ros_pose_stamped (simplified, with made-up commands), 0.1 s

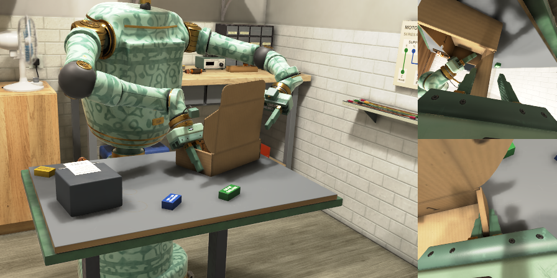R 501 -192 35, 61 -6 -79, -10 -99 -1, 9. L 561 12 138, 1 -83 -56, 100 5 -6, 48. Base. Camera 1217 -1135 453, -57 77 -27, 80 60 4
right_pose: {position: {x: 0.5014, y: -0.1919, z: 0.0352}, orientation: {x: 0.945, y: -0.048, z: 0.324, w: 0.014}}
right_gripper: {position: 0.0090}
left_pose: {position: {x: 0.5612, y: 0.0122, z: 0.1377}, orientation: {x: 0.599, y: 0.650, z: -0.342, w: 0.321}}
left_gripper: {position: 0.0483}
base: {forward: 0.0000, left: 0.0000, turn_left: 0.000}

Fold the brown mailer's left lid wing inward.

right_pose: {position: {x: 0.5046, y: -0.1927, z: 0.0271}, orientation: {x: 0.937, y: -0.046, z: 0.346, w: 0.018}}
right_gripper: {position: 0.0000}
left_pose: {position: {x: 0.5646, y: -0.0056, z: 0.1372}, orientation: {x: 0.622, y: 0.628, z: -0.338, w: 0.324}}
left_gripper: {position: 0.0301}
